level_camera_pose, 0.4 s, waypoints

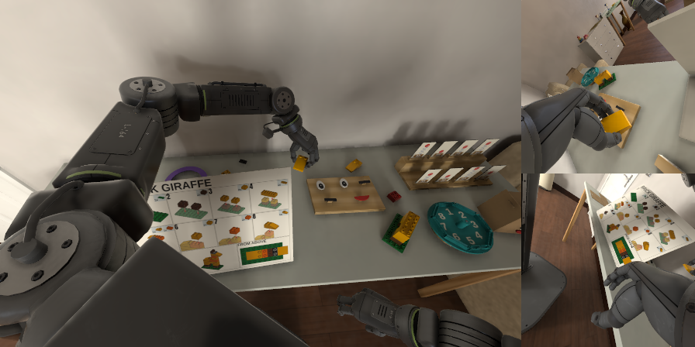R 211 560 40, -1 100 0, -82 0 58, 47, tips 13 9 104, 20 68 105, 5 69 105, -9 34 55, -18 32 50. L 125 464 429, 0 100 0, -91 0 42, 26, tips 12 -19 104, 20 -57 105, 5 -58 105, -9 -35 47, -18 -35 43. Base. Head 31 50. Camera 1406, 0 77 64, 100 0 0
R553640260499600500418500558047t500500500i500500500m500500500r500500500l500500500 L531616357500600500409500542026t500500500i500500500m500500500r500500500l500500500 B500500500 E500500

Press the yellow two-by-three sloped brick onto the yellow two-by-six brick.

Rt500499500 L531616357500600500409500542012t503475492i498513496m499511496 B511439451
